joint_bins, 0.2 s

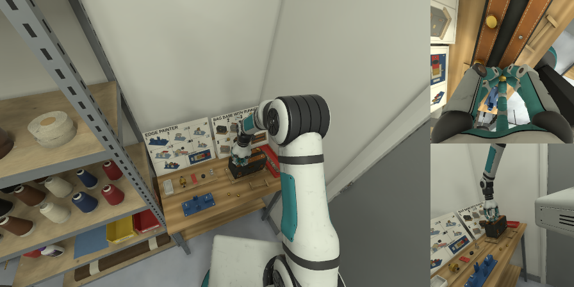R joints -13 40 100 0 39 -166, 594 126 179, 0 0 -100, -100 2 0, 14, tips 0 -15 145, 14 -4 146, 9 12 146, -9 13 145, -14 -4 146. Torso joints 829. Base. Camera 21 197 953, 66 8 -75, 12 -99 0

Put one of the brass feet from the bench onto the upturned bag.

128 129 127 128 128 128 1 128 128 128 128 128 128 128 128 128 128 128 128 128 128 128 128 128 128 128
